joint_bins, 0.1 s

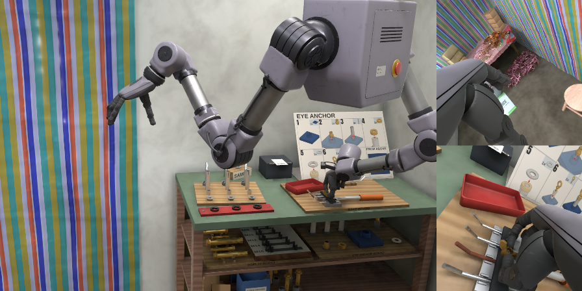R joints -39 2 106 -35 -43 73, 227 -343 34, 7 6 -100, 66 -75 0, 3, tips 17 33 107, 22 58 108, 5 44 71, -11 40 63, -27 38 57. L joints 26 2 115 -26 -109 32, 507 352 382, 5 0 -100, -68 -73 -4, 96, tips 15 12 123, 26 -105 124, 5 -106 125, -16 -106 122, -40 -102 103. Torso joints 767. Base. Camera -596 1169 704, 65 -70 -28, -73 -69 3

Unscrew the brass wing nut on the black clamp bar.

124 141 133 163 143 79 1 128 128 128 128 128 128 128 128 128 128 128 127 128 128 128 128 128 128 128 128 128 255 128 128 128 128 128 128 128 128 128 128 128 128 128 128 128 128 128 128 128
